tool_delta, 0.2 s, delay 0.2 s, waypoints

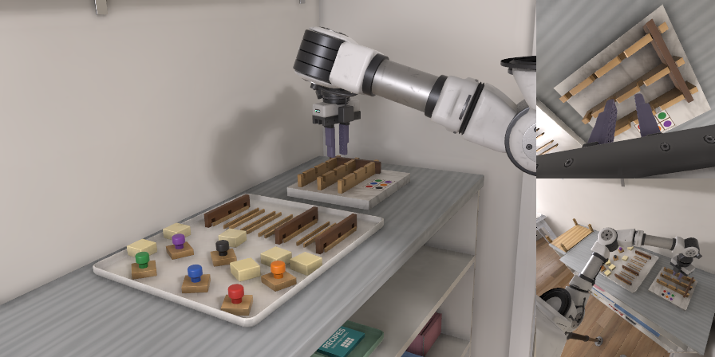R 149 342 1323, 0 100 1, 84 0 54, 27. Base. Camera 435, -2 29 96, 100 6 0

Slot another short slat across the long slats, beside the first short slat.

R458437500500500536500 B499500500
